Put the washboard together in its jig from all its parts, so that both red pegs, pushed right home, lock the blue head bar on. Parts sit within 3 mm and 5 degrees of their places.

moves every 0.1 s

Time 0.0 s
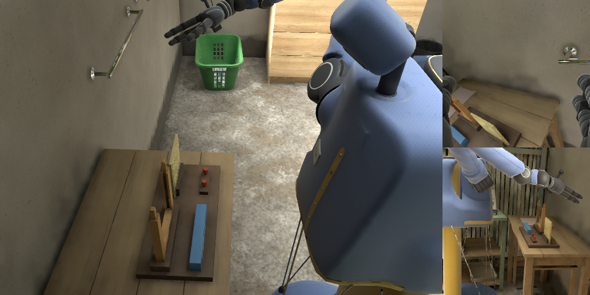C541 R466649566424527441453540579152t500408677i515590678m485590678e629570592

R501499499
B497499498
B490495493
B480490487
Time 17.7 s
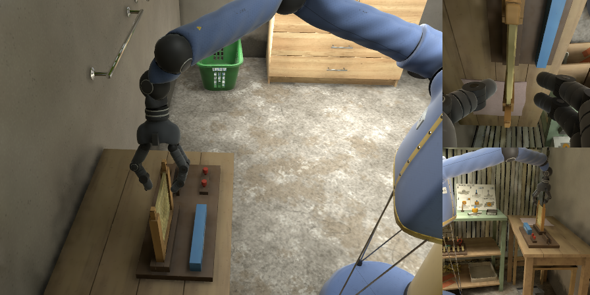C541 R464687432502593463600497498052t500462676i515536678m485536678e549598534

R546488498
R550507498
R545522498500500500500
R530538498
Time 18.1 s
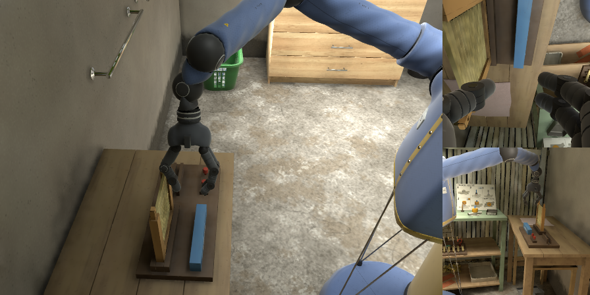C541 R483692432501593463600498498054t500461676i515537678m485537678e552598548

R515548498499500499500
R505555498
R502554499500500500500e491534502
R502551500e493530502
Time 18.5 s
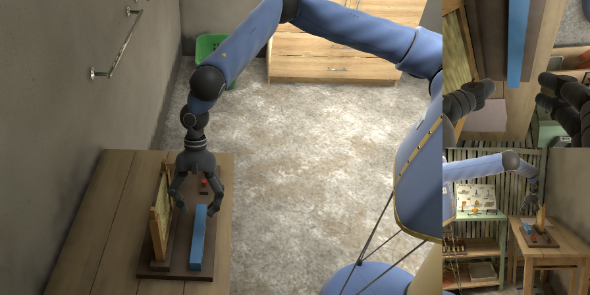C541 R485715432501593463600497497054t500461676i515537678m485537678e548612551

R501546499e494528502
R501536500500501501500e495523500
R501524499
R501511499
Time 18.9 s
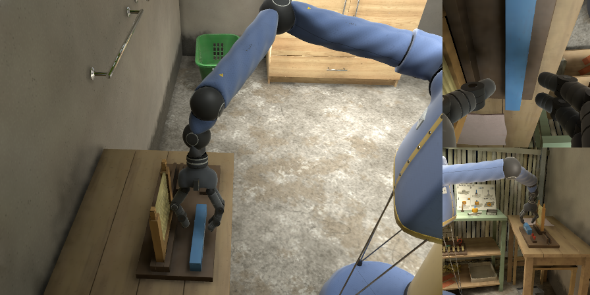C541 R485729432501593463600498497054t500461676i515537678m485537678e546621552

R501503499500500500500
R500499499
hold
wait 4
R500499498
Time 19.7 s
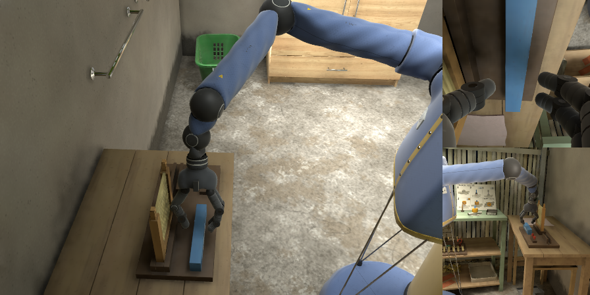C541 R485729432501593463600498497054t500461676i515537678m485537678e546622551

hold
hold
hold
R501506499t500504500i500496500m500495500
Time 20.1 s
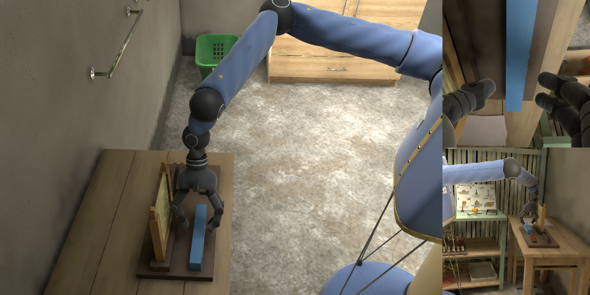C541 R485729432501593463600498497054t500461676i515537678m485537678e546622551

R501514499
R501521498i500496500
R500523498t500500501i500500501m500499500
R501520499t500505499i500496499m500496499
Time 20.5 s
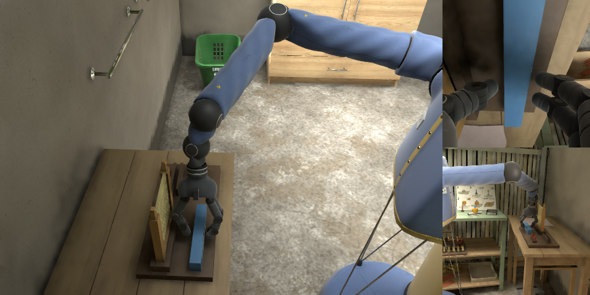C541 R485739431501593463600498497047t500464676i515534678m485533678e545627550

R501514500t500502500i500497500m500497500
R500506500t500505500i500495500m500496500
R500502499t500503501
R501500499t500504500i500498500m500498500
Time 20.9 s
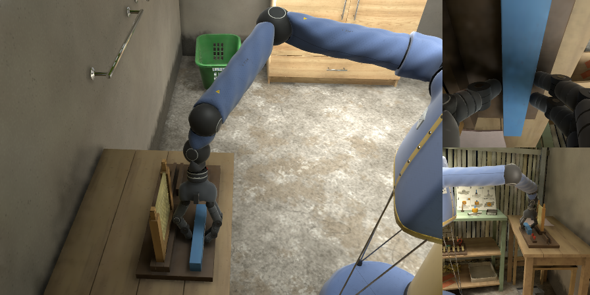C541 R485742431501593463600498497037t500470677i515530678m485529678e545630550

Rt500511497i500491498m500491498
Rt500503499i500498500m500498500
Rt500498501i500500501m500501501
Rt500500501i500500501m500500501
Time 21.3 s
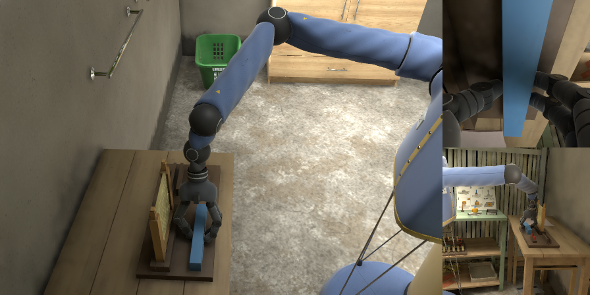C541 R485742431501593463600498497032t500472676i515527678m485527678e545630551

Rt500510497i500492498m500492498
Rt500520493i500485495m500485495
Rt500521492i500484495m500484495
R500497499i500484495m500484495
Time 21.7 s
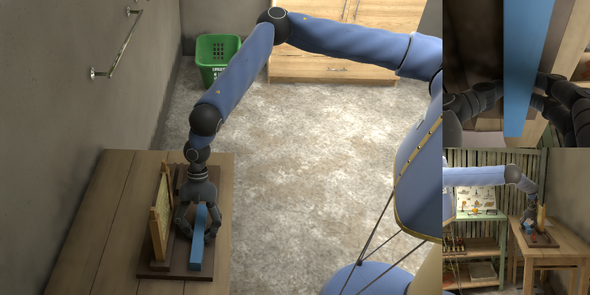C541 R485742431501593463600498497026t500476675i515525677m485525677e545630551

R501489499t500520493
R501478499m500484495
R500464499
R500454499e504473499
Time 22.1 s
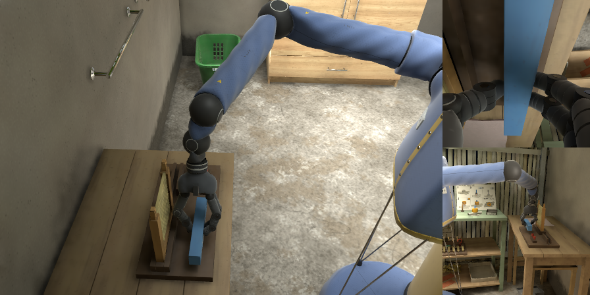C541 R485731432500593462600498497026t500476676i515525677m485525677e546625551

R499449498e505470498
R498447499e506470498
R496447499e506471497
R495447499e506471495
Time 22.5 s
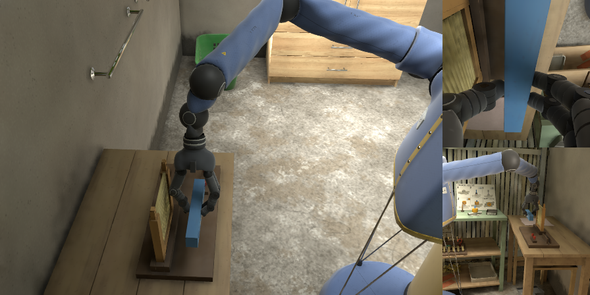C541 R483709432500593463600498497026t500476676i515525677m485525677e549612551

R495447499e506472493
R495447498e507472492
R494447499500500499500e507472490
R492448499e507472488
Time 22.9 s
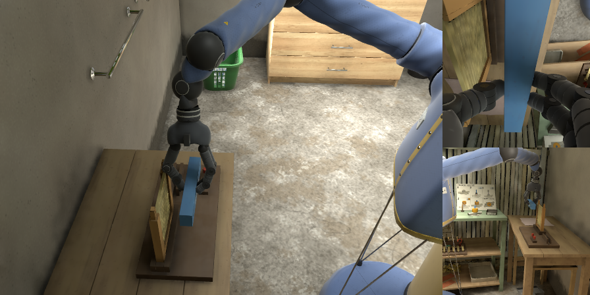C541 R481686432501593462600497497026t500476676i515525677m485525677e552599549

R483454499
R473462499
R464480500
R461496500
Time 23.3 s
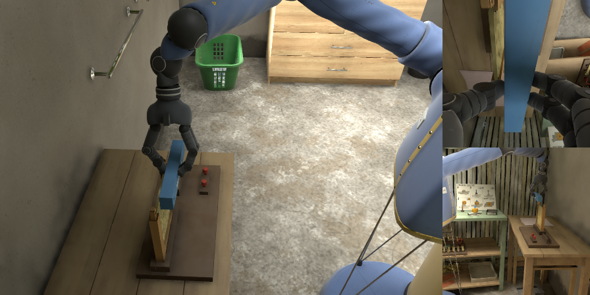C541 R468674432502593462600497497026t500476676i515525677m485525677e553590539

R468504501
R479503501500500501500
R491501500
hold
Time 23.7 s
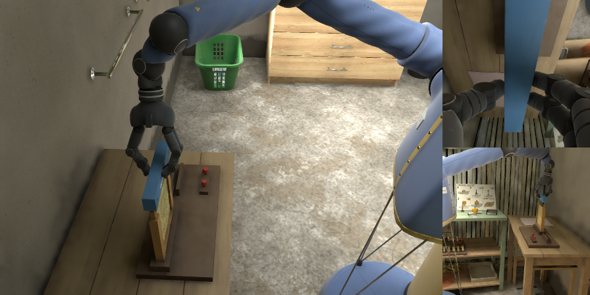C541 R460675432502593462600497497026t500476676i515525677m485525677e551592531

hold
R501499500
hold
hold
R501503498501499500500
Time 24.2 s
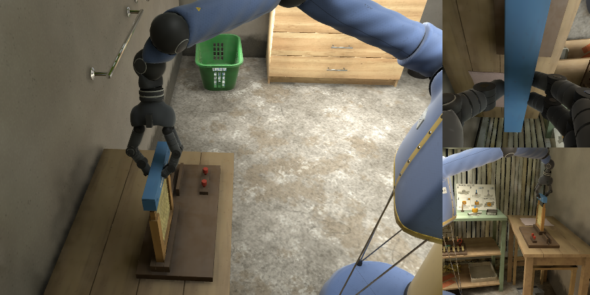C541 R460676433501593462600497497026t500476676i515525677m485525677e551592531

R501507498
R500508498
R500507500
R501505500
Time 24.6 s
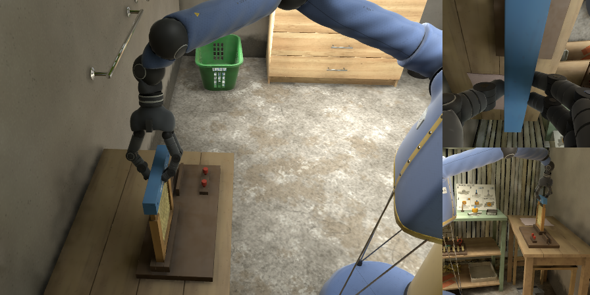C541 R460679432502593463600497498026t500476676i515525677m485525677e550593530

R501504500
hold
hold
hold
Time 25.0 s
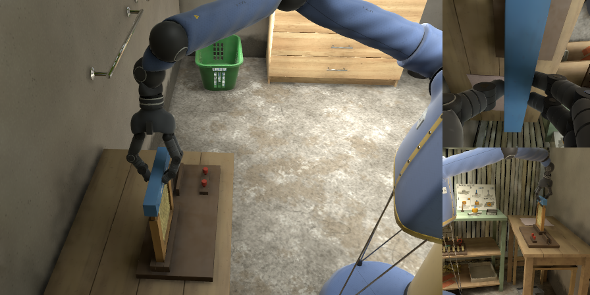C541 R460680432502593463600497498026t500476676i515525678m485525677e550594531

R501505499
R501512499
R501514499
R501511499
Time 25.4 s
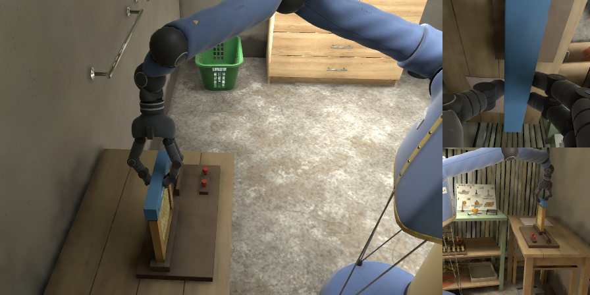C541 R459684432502593463600497498026t500476676i515525677m485525677e549597531

R502509499
R502506500
R501502500
R501501499501500499500t500515494i500488496m500488496
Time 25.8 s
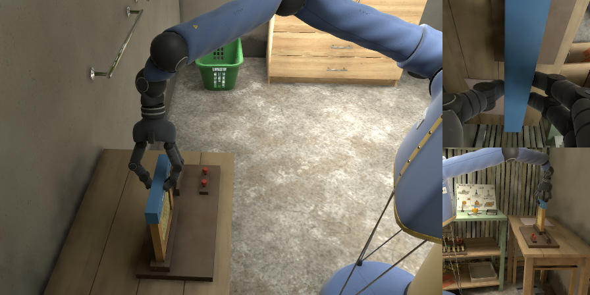C541 R460688432502593463600497498026t500476676i515525677m485525677e548598532

Rt500505498i500496499m500496499
R500500499t500499500i500501500m500501500
Rt500498500i500502500m500502500
Rt500497500i500503500m500503500
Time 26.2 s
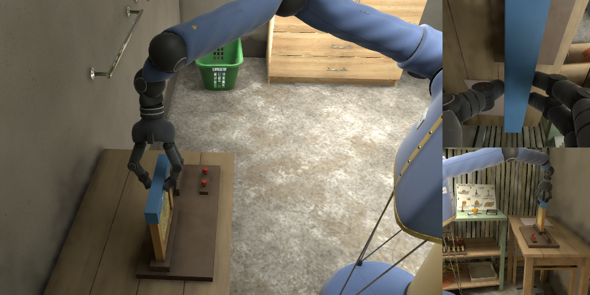C541 R459688432503593464600496498029t500474676i515526678m485526678e548598531

Rt500496500i500504500m500504500
Rt500488500i500511500m500511500
R502498499i500509500m500509500
hold
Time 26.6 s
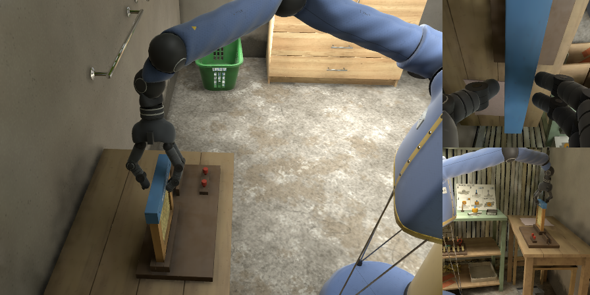C541 R460688432503593464600496498048t500464676i515535678m485535678e548598531

hold
R501488499
R502476499t500503500i500496500m500496500
R511466503501500500500t500511500i500489500m500489500
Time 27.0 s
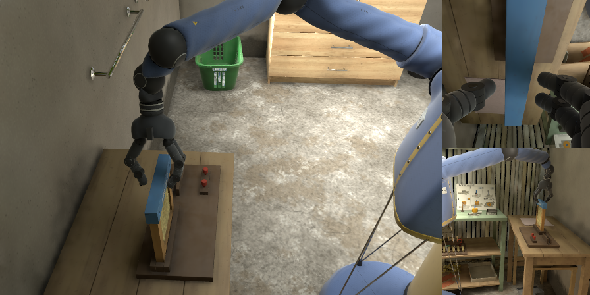C541 R460683432503593463600496498052t500462676i515537678m485537678e549596530

R522465509503500500500i500489500
R535476516504500500500t500502500i500498500m500498500e515477524
R544493521505500500500t500508498i500493498m500493498
R544508528506500500500t500501500i500499500m500499500
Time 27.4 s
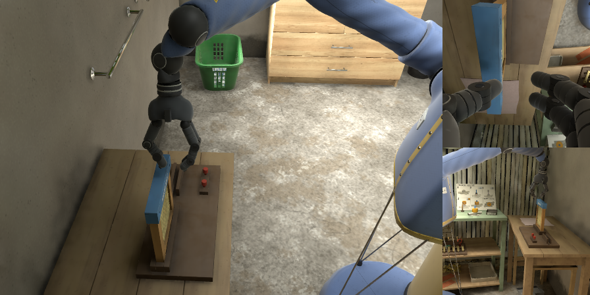C541 R473674439501595469600498497035t500470676i515528678m485528677e556586541

R538518533507500500500t500510498i500492499m500492499
R526529535508500499500t500499501i500500501m500500501
R514536535509500499500t500504499i500497499m500497499
R506541534509500499500t500496502i500502501m500502501
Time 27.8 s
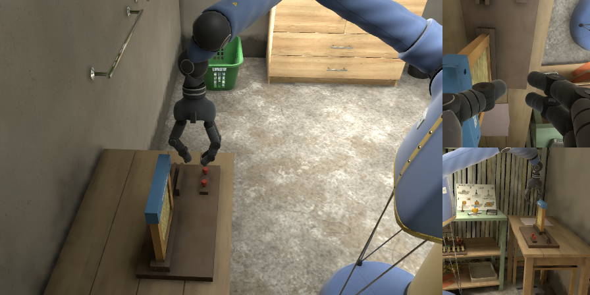C541 R484685455501598479600499497026t500476675i515524677m485524677e559586553

R503541534508500499500i500502501m500502501e497510506
R502541535508500500500e497510505
R503541536509500501500
R504542534508500500500
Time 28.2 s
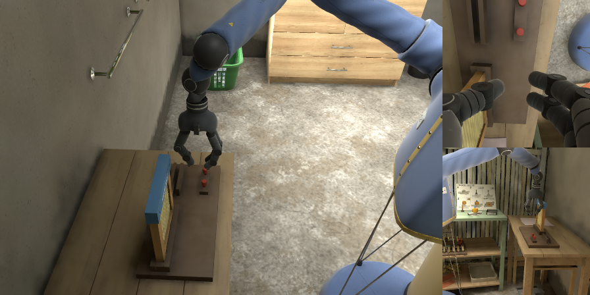C541 R485704471501600491600499496030t500473677i515525678m485525678e558591557

R502541532508500500500
R502543525506500501500
R502543516505500501500e492521501
R501535508e492518498
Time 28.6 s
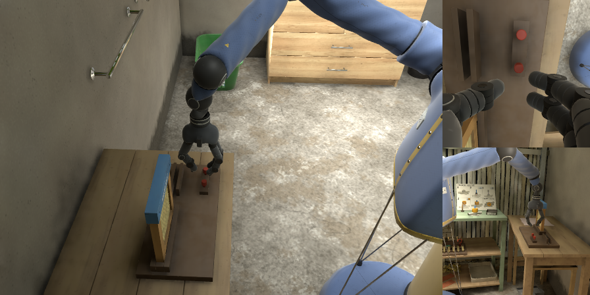C541 R486723482500600499600500496030t500473677i515525678m485525678e556599559

R501523502
R501511500
hold
hold
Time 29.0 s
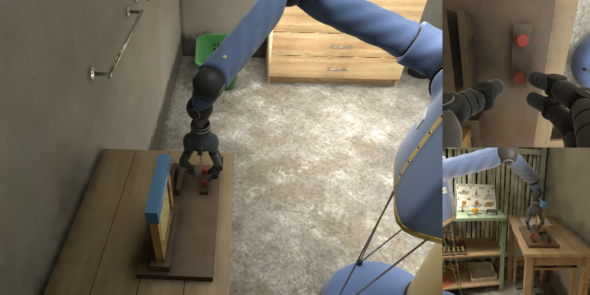C541 R486729483500600500600500496030t500473677i515525678m485525678e554602559

hold
R501508499t500504500i500496500m500496500
R501518499t500503499i500497499m500498499
R501521499t500510497i500492498m500492498
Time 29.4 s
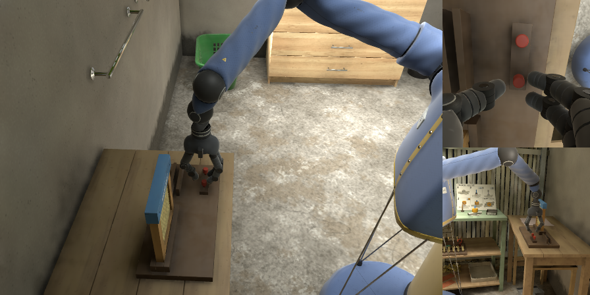C541 R486732483500600500600500496027t500474677i515524678m485524678e553605559

R500516499t500505500i500495500m500495500
R501509498t500503501m500497501
R501503499t500499501i500501501m500501501
Rt500506498i500495499m500495499
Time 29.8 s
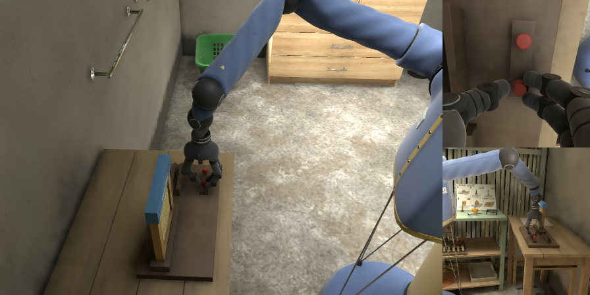C541 R486738483500600500600500496016t500480676i515519678m485519678e552608559

R501499499t500499500i500500501m500499500
Rt500504499i500496499m500496499
Rt500498502i500501501m500501501
Rt500502501i500496500m500497501
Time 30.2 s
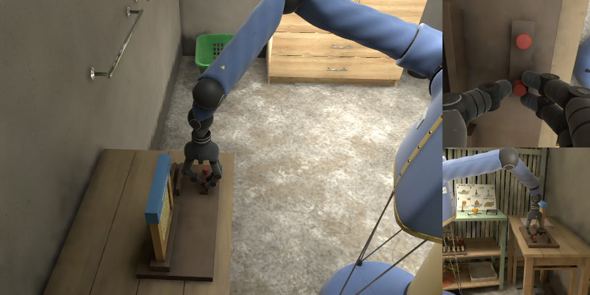C541 R486738483500600500600500496011t500483676i515516678m485517677e552608559

Rt500503501i500496500m500496500
Rt500505500i500495500m500495500
Rt500502500i500495500m500494500
Rt500502499i500499499m500498499
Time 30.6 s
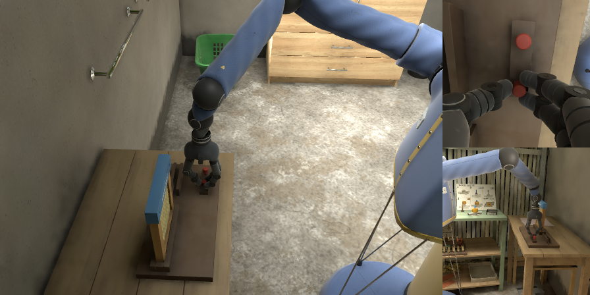C541 R486738483500600500600500496007t500484677i515513679m485514679e552608559

Rt500505498i500497498m500496498
Rt500507497
Rm500496498
R500497499t500505498
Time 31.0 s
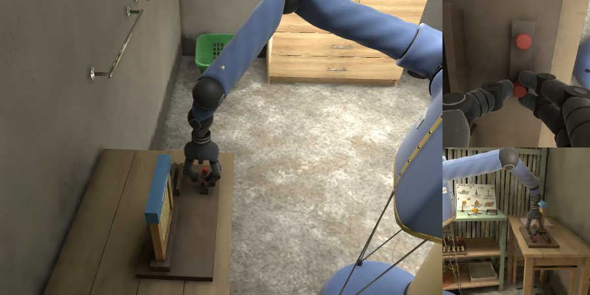C541 R486738483500600500600500496005t500486676i515512677m485514678e552608559

R501488499t500503499i500498500
R501478498
R501473495500493505500
R501473492499486510500e512477509
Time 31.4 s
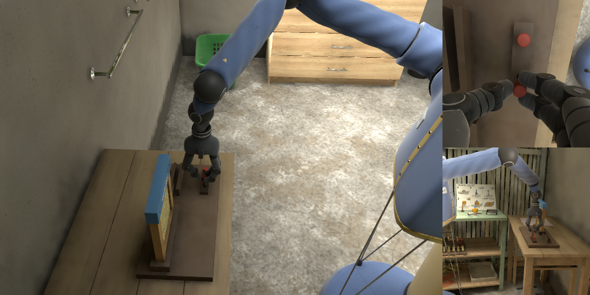C541 R486731483497600500600503500005t500485676i515512678m485514678e554603560

R501476490498481514500
R502481488498478517500t500505498i500498499m500495498
R501483487496477518500
R501483488494478519500i500497499m500494498
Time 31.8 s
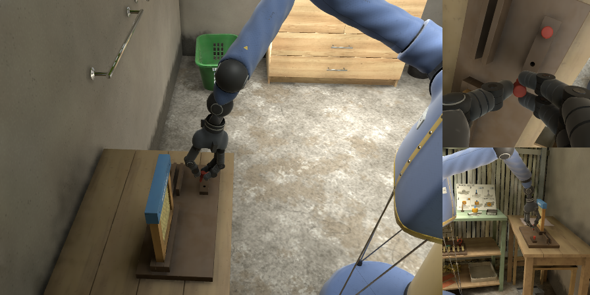C541 R486722478475597492592526530005t500486676i515512678m485514678e561595569

R501482487491479519500
R501481486489481520500
R500479485486485522500
R500478483484490523500e524532553
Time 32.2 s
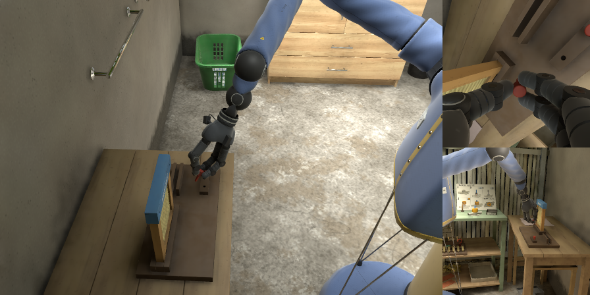C541 R485714471453583469569556547005t500486676i515512678m485514678e570599588

R500477481483497524500
R501477480484504525500
R501480481485511524500
R501481482486516522500
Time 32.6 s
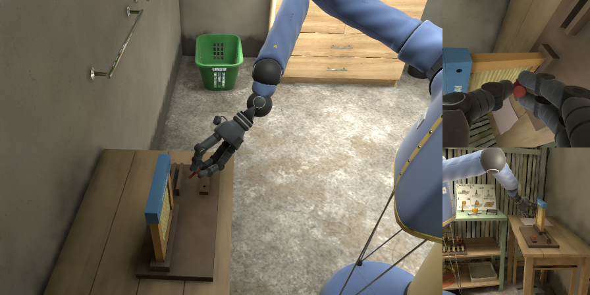C541 R485704463428554456545584529005t500486676i515512678m485514678e574614600

R500483483489520521500e482541491
R500485483492521520500e473534475
R501488484494520518500
R501490486496519516500
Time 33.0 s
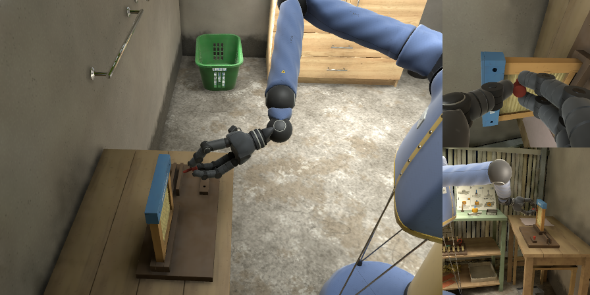C541 R484696457407526475525596508005t500486676i515512678m485514678e564627591

R500490488497519514500
R497490487498519514500
R493491488498518513500
R487493491499512509500
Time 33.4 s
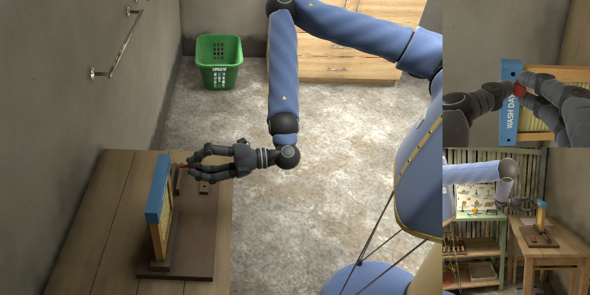C541 R482692454400507499507600500005t500486676i515512678m485514678e552623567

R485498497500506504500
R491498500t500504499i500499500m500496499
R498499499500501501500
hold
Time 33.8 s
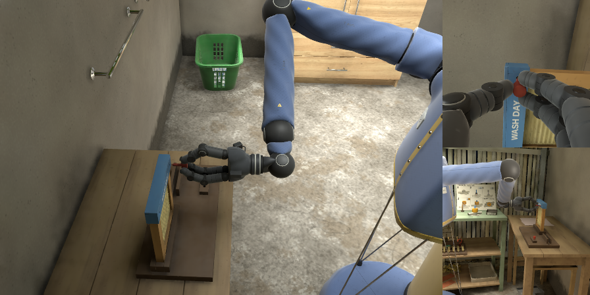C541 R478691454400504504504600500005t500486677i515512678m485514678e550624563

hold
Ri500498499m500495498
hold
R499499499
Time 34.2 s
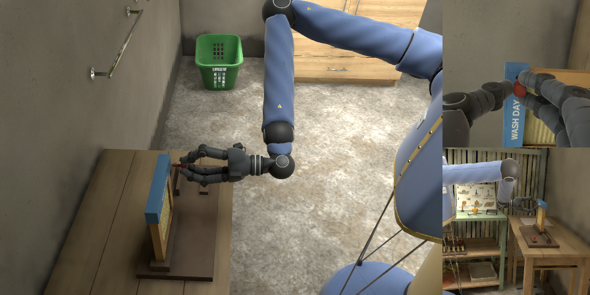C541 R478691453400503504503600500005t500486677i515512678m485514678e550624562

R497499498
R495499498
R495499498
R495499499
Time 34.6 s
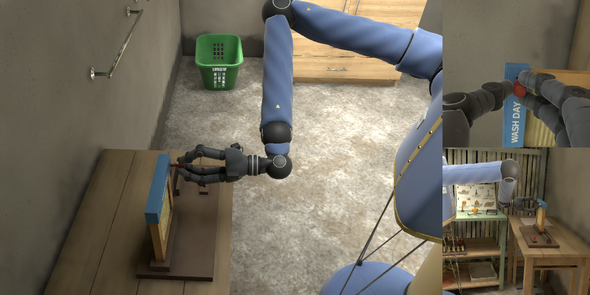C541 R476691453400503505503600500005t500486677i515512678m485514678e550624562

R496499499
R496499499
R495499499
R495499499
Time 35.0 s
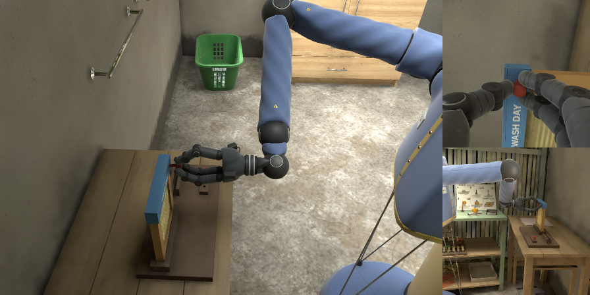C541 R474691453400503504503600500005t500486677i515512678m485514678e550624562

R495499499
R495499499
R495499499
hold
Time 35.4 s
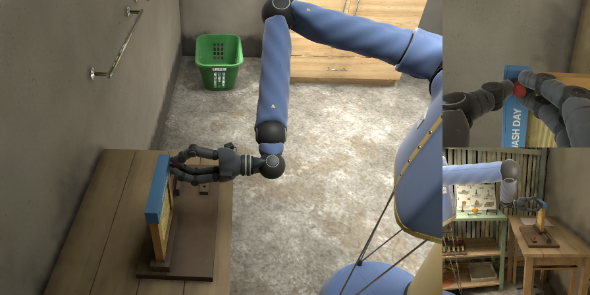C541 R471691453400503505503600500005t500486677i515512678m485514678e550625563

hold
Rt500503498i500499499m500496498
Rt500501499i500500499m500498499
Rt500499500i500501500m500501500
Rt500498500i500502500m500502500
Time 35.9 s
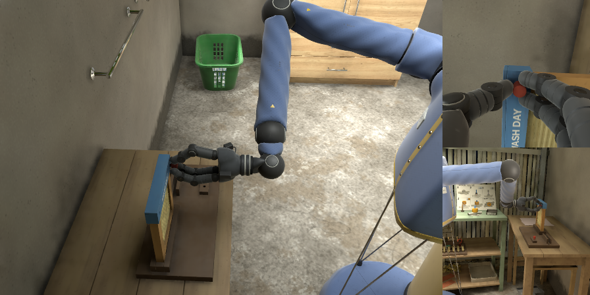C541 R471691453400503504503600500006t500485676i515512677m485514678e550625563

Rt500497500i500503500m500503500
Rt500496500i500504500m500504500
Rt500492500i500510500m500509500
Rt500493500i500509501
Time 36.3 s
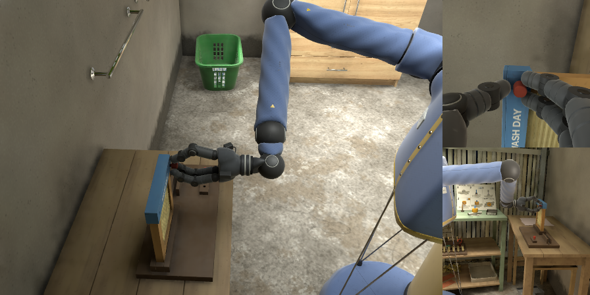C541 R471691453400503504503600500016t500480677i515517677m485519678e550625563

Rm500505500
Rm500501500
hold
R507501498
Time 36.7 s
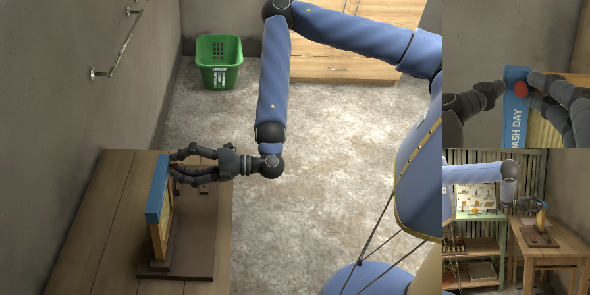C541 R471691453400503504503600500026t500475676i515523678m485524678e550625563

R515503498
R517510498
R513517498
R504517498e496496486
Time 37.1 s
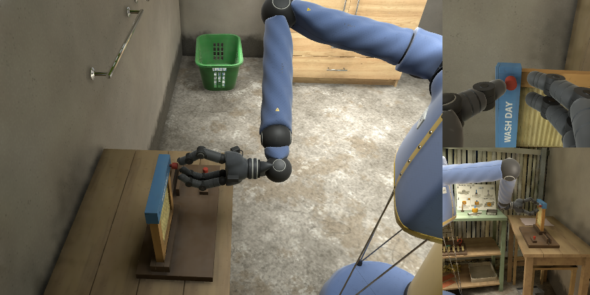C541 R477696453400503504503600500026t500475676i515524678m485524678e549623559

R496510499
R492503499
R492500500
R495499500
